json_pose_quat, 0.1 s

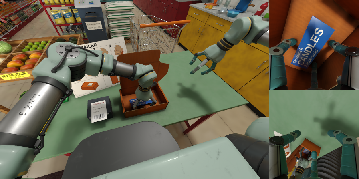R 461 -489 172, 18 29 -94, -98 3 -18, 85, tips 0 -50 146, 44 25 147, -44 25 147. L 399 -151 19, 0 0 -100, -51 -86 0, 97, tips 0 54 146, 54 -31 147, -47 -27 147. Base. Camera 100 -23 548, 62 -16 -77, -25 -97 0
{"right": {"position": [0.461, -0.489, 0.172], "rotation": [0.167, -0.697, 0.696, 0.042], "gripper": 0.085, "thumb": [0.000, -0.050, 0.146], "index": [0.044, 0.025, 0.147], "middle": [-0.044, 0.025, 0.147]}, "left": {"position": [0.399, -0.151, 0.019], "rotation": [0.000, 0.965, -0.263, 0.001], "gripper": 0.097, "thumb": [0.000, 0.054, 0.146], "index": [0.054, -0.031, 0.147], "middle": [-0.047, -0.027, 0.147]}, "base": [0.000, 0.000, 0.000]}

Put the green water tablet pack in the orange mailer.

{"right": {"middle": [-0.044, 0.026, 0.146]}, "left": {"position": [0.399, -0.152, 0.021], "gripper": 0.093, "thumb": [0.000, 0.054, 0.147], "index": [0.048, -0.028, 0.147]}}
